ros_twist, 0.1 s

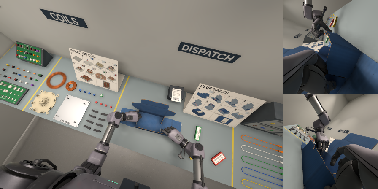R 301 -141 920, 30 53 -80, 30 74 60, 29, tips 15 16 109, 24 76 109, 5 44 74, -11 40 66, -27 38 59. L 359 95 895, 52 -20 -83, 3 98 -22, 0, tips 15 -42 123, 21 -53 125, 5 -55 124, -12 -43 56, -28 -40 51. Base. Camera 214 16 1788, 35 10 -93, 28 -96 0

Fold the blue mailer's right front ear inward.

right_twist: {linear: {x: 0.043, y: 0.059, z: 0.003}, angular: {x: 0.01, y: 0.09, z: 0.65}}
right_gripper: {position: 0.029}
right_thumb: {thumb_x: 0.000, thumb_y: 0.000, thumb_z: 0.000}
right_index: {index_x: 0.000, index_y: 0.000, index_z: 0.000}
right_middle: {middle_x: 0.000, middle_y: 0.000, middle_z: 0.000}
right_ring: {ring_x: 0.000, ring_y: 0.000, ring_z: 0.000}
right_little: {little_x: 0.000, little_y: 0.000, little_z: 0.000}
left_twist: {linear: {x: 0.000, y: 0.000, z: 0.000}, angular: {x: 0.00, y: 0.00, z: 0.00}}
left_gripper: {position: 0.000}
left_thumb: {thumb_x: 0.000, thumb_y: 0.000, thumb_z: 0.000}
left_index: {index_x: 0.000, index_y: 0.000, index_z: 0.000}
left_middle: {middle_x: 0.000, middle_y: 0.000, middle_z: 0.000}
left_ring: {ring_x: 0.000, ring_y: 0.000, ring_z: 0.000}
left_little: {little_x: 0.000, little_y: 0.000, little_z: 0.000}
cmd_vel: {linear: {x: 0.000, y: 0.000}, angular: {z: 0.00}}
